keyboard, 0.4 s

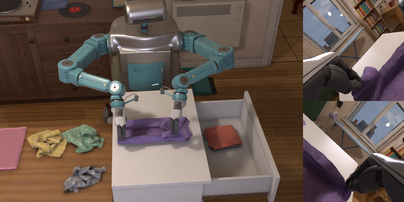R -155 1338 1324, 1 97 -26, 4 -26 -97, 0, tips 13 40 125, 21 46 124, 5 50 126. L 77 1305 1329, -3 97 -26, 12 26 96, 0, tips 16 -38 125, 22 -51 126, 5 -48 126. Base. Camera 1600, -1 65 76, 100 2 0

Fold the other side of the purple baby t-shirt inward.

R> r3 w5 k2 L> a1 r4 w15 k2 q3
